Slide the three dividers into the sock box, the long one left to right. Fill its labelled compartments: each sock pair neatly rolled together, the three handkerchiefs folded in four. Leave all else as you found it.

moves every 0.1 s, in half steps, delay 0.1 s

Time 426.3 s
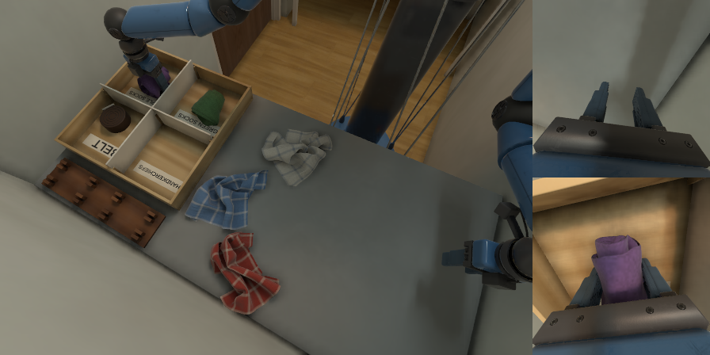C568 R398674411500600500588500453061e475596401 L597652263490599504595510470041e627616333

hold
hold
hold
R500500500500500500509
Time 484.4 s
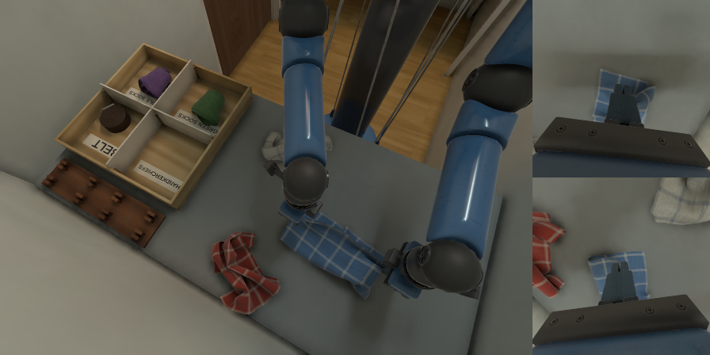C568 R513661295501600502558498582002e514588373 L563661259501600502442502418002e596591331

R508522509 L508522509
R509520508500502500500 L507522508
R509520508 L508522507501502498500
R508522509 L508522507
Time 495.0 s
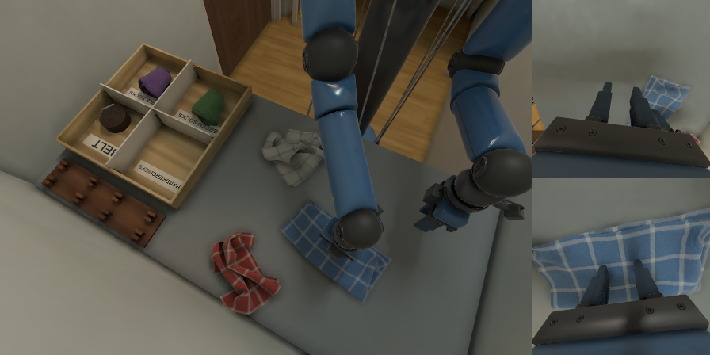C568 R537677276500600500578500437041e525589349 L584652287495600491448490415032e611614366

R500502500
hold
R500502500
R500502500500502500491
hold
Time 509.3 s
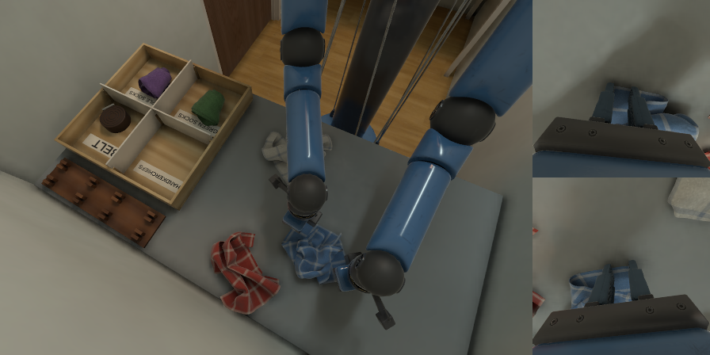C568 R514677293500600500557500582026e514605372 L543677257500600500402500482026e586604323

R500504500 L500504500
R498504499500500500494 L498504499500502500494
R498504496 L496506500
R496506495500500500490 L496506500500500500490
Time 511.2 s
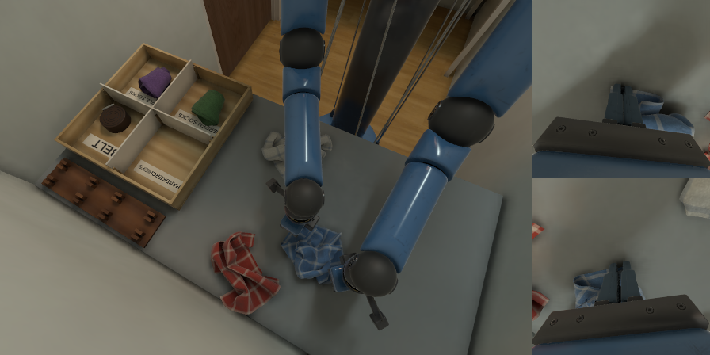C568 R513678291500600500556500583008e514604369 L540678256500600499402500482000e584602321

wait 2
R499502502 L500502500
R499494502e499490502 L500494500e502490501
R500480500e500472500 L500478500e500472500
R502464501e500460500 L500460500e500460500
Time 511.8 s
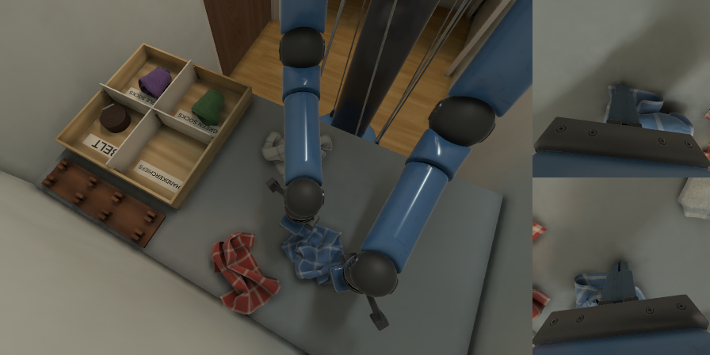C568 R512675291500600500557500583002e514601369 L540675256500600500402500482000e584600321

R502448501e499458502 L502448501e502458501
R501446503e501460503 L502446501e502460501
R501454503e499460502 L502454501e500460500
R500462500e500460500 L500462500e500458500
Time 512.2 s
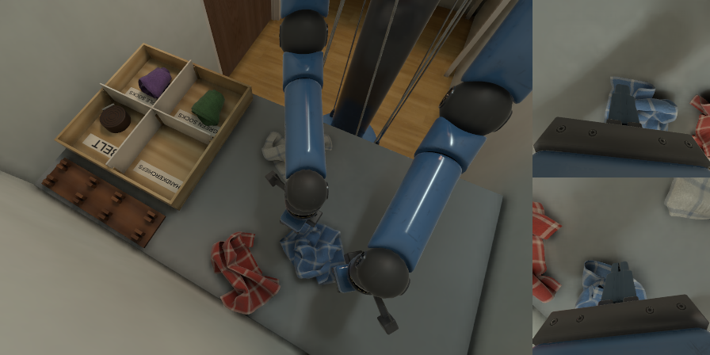C568 R513664291500600500556500583002e514592370 L541664256500600499402500482000e584591322

R501462498e500458500 L500462500e500458500
R501460498e500458500 L500460500e500458500
R500458500e500458500 L500460500e500458500
R499458502e500460500 L500460500e500458500
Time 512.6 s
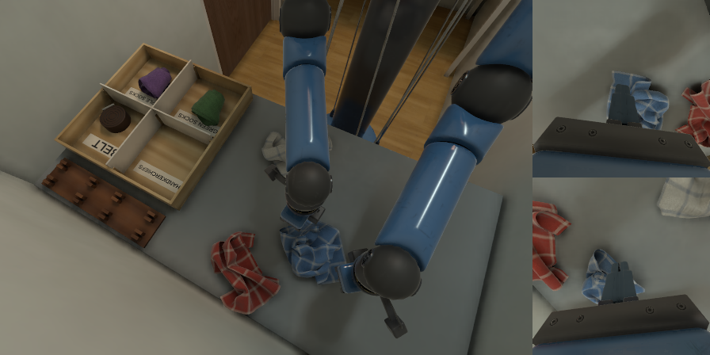C568 R513656291500600500556500583002e514583369 L540656256500600500402500482000e584582322

R500466500e498460499 L500464500e499458497
R500480500e499464497 L500478500e499464497
R500492500
L500500500
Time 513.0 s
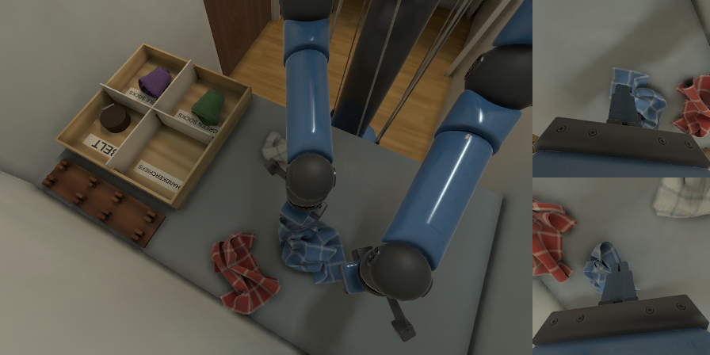C568 R513651291500600500556500583002e514576369 L540651256500600499402500482000e584575321

hold
hold
hold
R497478505498500499500 L508478507499490502500
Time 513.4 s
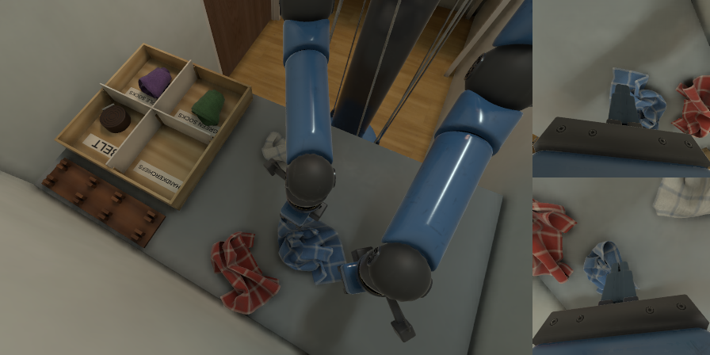C568 R513651291500600500556500583002e514576369 L540651256500600500402500482000e584575321

R492458509497498501500 L516458512499482502500
R491454511 L518452513499478502500
R494454510497498501500 L517454514498478503500
R494456510497498501500 L517456514498478503500
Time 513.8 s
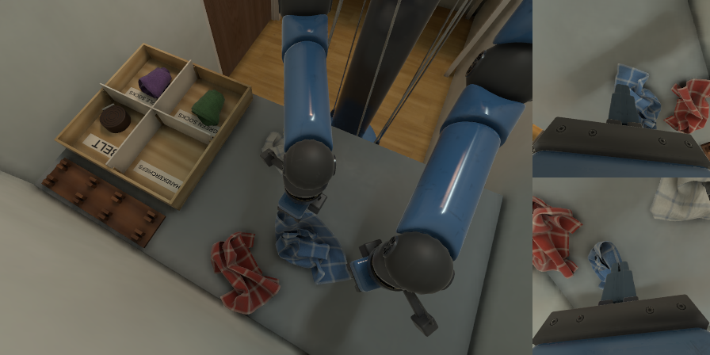C568 R511641293499600498555502583002e513578374 L544641259498600498405497468000e588579327

R494458510496498502500 L517458514499478502500
R493462512 L517460514499480502500
R495462513499498502500 L517462514499480502500
R495462513499498502500 L517462514497478501500
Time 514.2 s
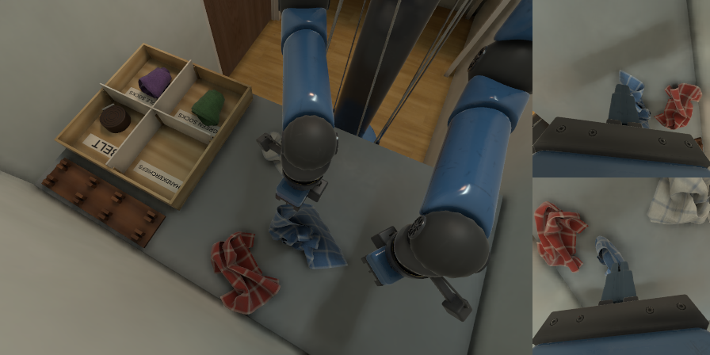C568 R510632295498600496554504584002e513580377 L548632262497600496412495453000e592581332

R496464514499498502500 L519464515497478501500
R496466514497498501500 L518466517499478502500
R497468512496498502500 L518468517499480502500
R499468513496498502500 L516468516498482503500
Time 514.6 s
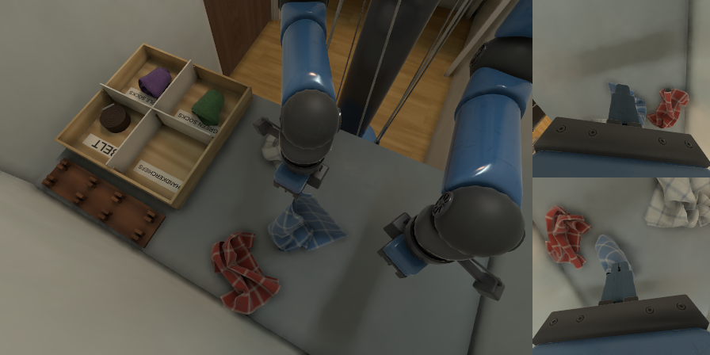C568 R509625298497600494553507585002e513581381 L552625265496600494421493439000e595583336

R498468515495498504500 L518468517497482505500
R497466517494498503500 L518468517495484504500
R501466519494498503500 L517468519495484504500
R501468519495498504500 L518468520494484506500
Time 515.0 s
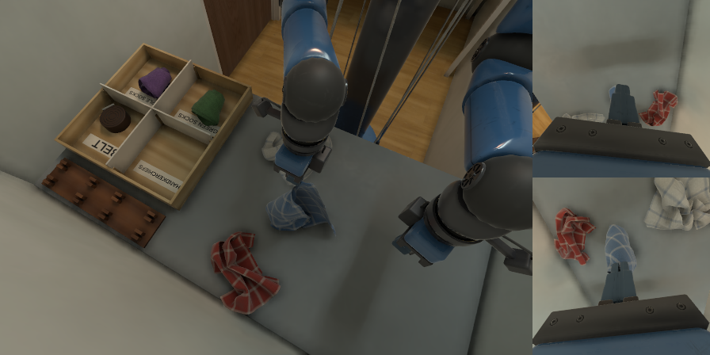C568 R509617302495599489551512585002e514583385 L556618269493599490430488430000e598584341

R501472519495498504500 L518470520494484506500
R502476520494498503500 L517474519497484505500
R503478518494498503500 L517478519497484505500
R503484518495498504500 L517484519494484506500
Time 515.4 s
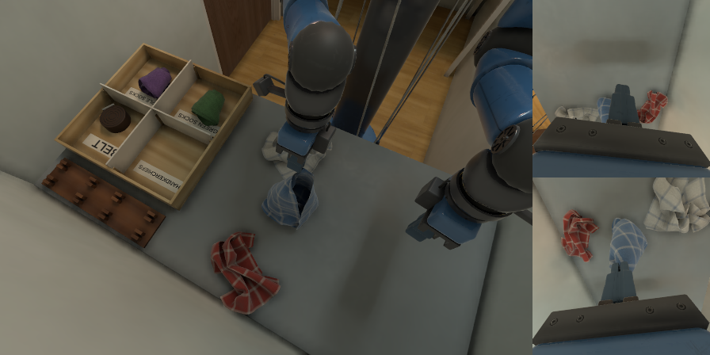C568 R509612306492598484550518585002e514584389 L559612273490598485440482422000e601585346

R504490516495498504500 L516490521495484504500
R506494517495500504500 L514496520495490504500
R507498516496500502500 L512498519496496502500
R505500515496500502500 L512500519496496502500
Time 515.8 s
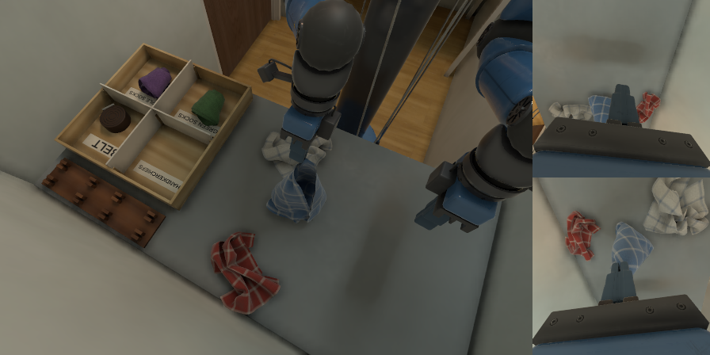C568 R510610310489598481548522585002e515585394 L563610278489597481447478418000e605586353

R505500515496500502500 L511500518496496502500
R506500513495500501500 L511500518498496503500
R505500515496500502500 L511500518498496503500
R507500516496500502500 L511500518496498502500
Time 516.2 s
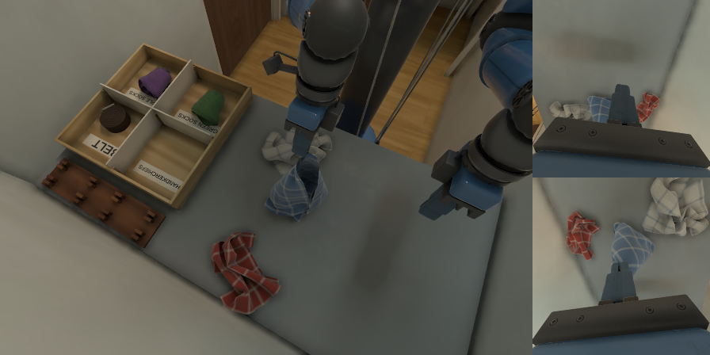C568 R511611313488597478548526584002e515586399 L565610282487597478450474417000e608587358

R507502516496500502500 L511502518496498502500
R508502514496500502500 L509502517496496502500
R507500511496500502500 L508502514496496502500
R505500507 L505502507
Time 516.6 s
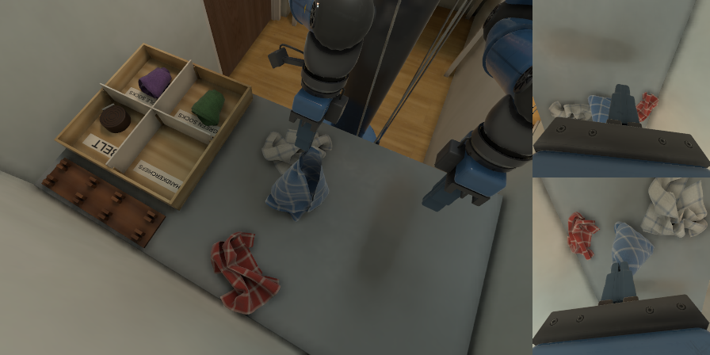C568 R513611316486596475548529583002e515586404 L567611285486596475453471417000e611586364

R501500503 L502500504
hold
hold
hold
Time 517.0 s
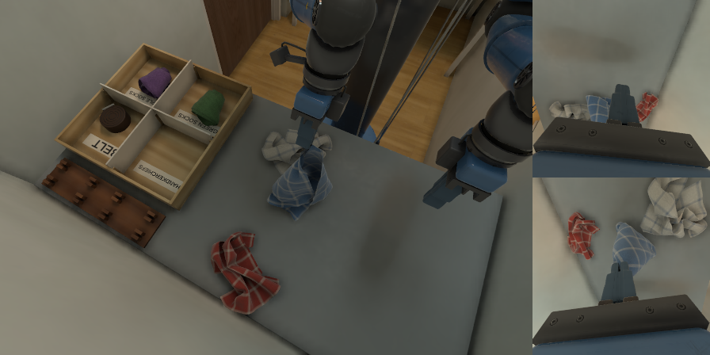C568 R513611316486596475547529583002e515586404 L567611286486596475453471417000e612586365

hold
hold
hold
hold
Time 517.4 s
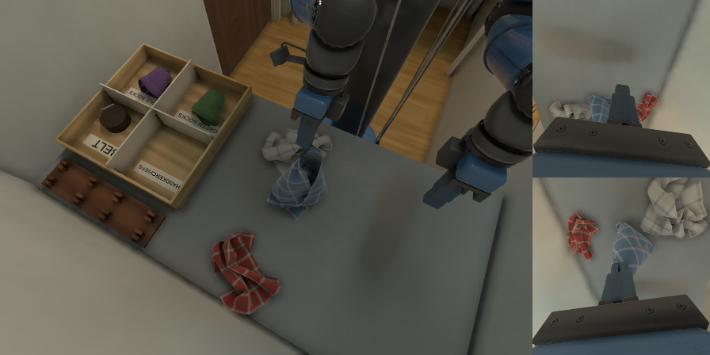C568 R513611316486596475547529583002e515586404 L567611286486596475453471417000e612586365

hold
hold
hold
hold
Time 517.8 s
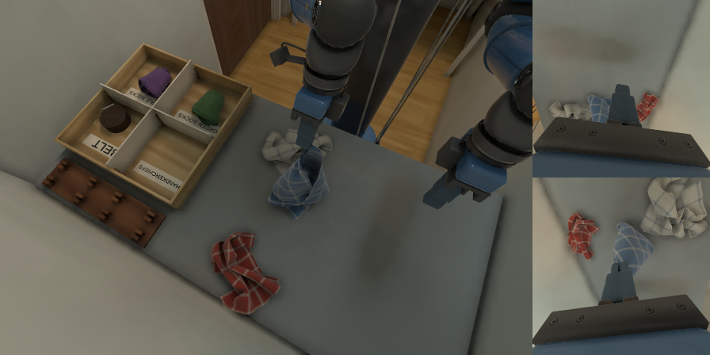C568 R513611316486596475547529583002e515586404 L567611286486596475453471417000e612586365

hold
hold
hold
hold
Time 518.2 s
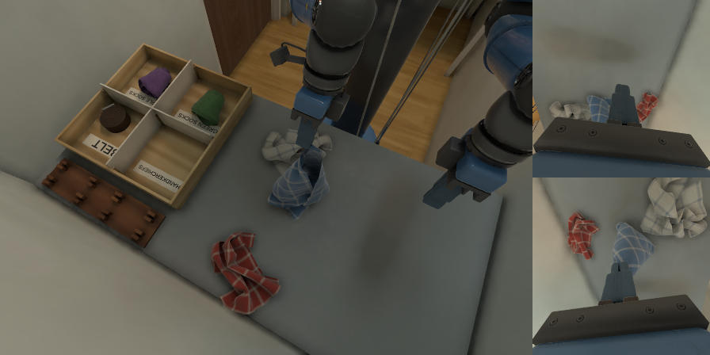C568 R513611316486596475547529583002e515586404 L567611286486596475453471417000e612586365

hold
hold
hold
hold
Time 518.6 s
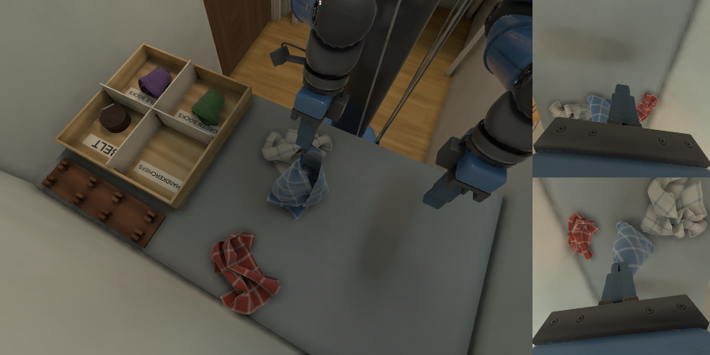C568 R513611316486596475547529583002e515586404 L567611286486596475453471417000e612586365

hold
R496490479501500498500 L495502497502496501507
R489482459504500498500 L490504494504490500509
R486484453504500498500 L487506490506488501500
R484488456505500496500 L487508490506490501511
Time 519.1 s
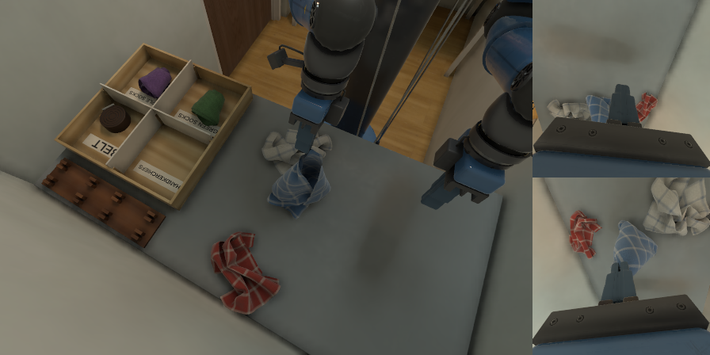C568 R512609311487596476548527584002e515585396 L566611285486596476457472414000e610587362

R484492463506500497500 L486508492504490500500
R486494469505500499500 L487508495504490500504
R488496477504500498500 L489508496506490501500
R488498481504500498500 L487508495506488501504
